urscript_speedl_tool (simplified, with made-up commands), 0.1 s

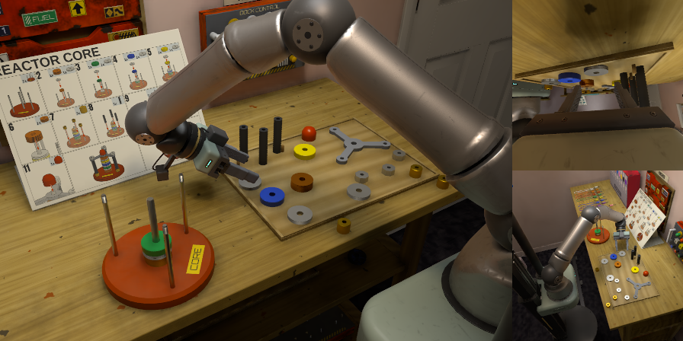R -14 568 815, 78 58 24, -29 0 96, 62. Base. Camera 1479, 1 58 82, 100 -1 0

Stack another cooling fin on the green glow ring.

speedl(in_tool([0.061, -0.001, 0.044, 0.00, 0.00, 0.00]), a=5)
rq_move(112)
set_base([0.000, 0.000, 0.00])
